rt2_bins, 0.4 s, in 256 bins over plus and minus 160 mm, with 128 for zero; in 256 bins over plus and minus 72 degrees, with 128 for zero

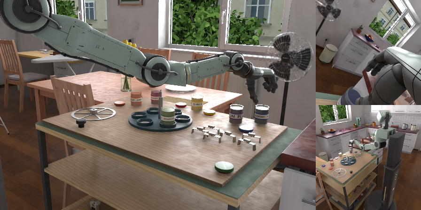R 956 -272 143, 40 -13 -91, 86 -29 42, 72, tips 20 11 149, 31 101 150, 8 101 150, -13 48 79. Base. Camera -305 -811 457, 71 65 -27, 67 -74 1

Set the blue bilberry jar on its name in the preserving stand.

0 128 128 116 128 128 128 95 128 128 128 128 128 128 128 128 128 128 128 128 128 128 128
